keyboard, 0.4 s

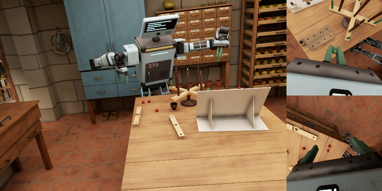R -228 540 1761, 0 100 0, -59 0 81, 110. L 579 417 1790, -28 91 -30, -72 0 69, 13. Base. Camera 1567, -4 36 93, 99 11 0

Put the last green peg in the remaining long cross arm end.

L> x13 B -7 -20 -9.0
